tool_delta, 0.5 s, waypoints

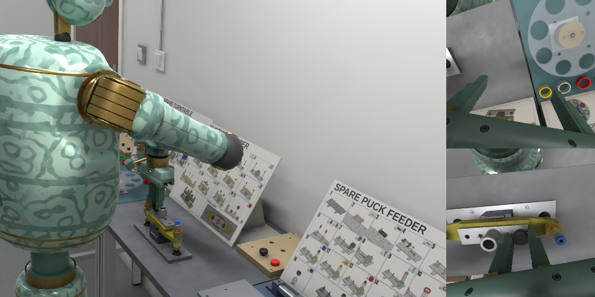R -153 636 1458, 0 100 0, -64 0 77, 24. L -230 595 1699, 0 100 0, -5 0 100, 100. Base. Camera 741, 2 30 96, 100 -7 0

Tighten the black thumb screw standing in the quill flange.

R500500500500501536477 L500500500 B500500500
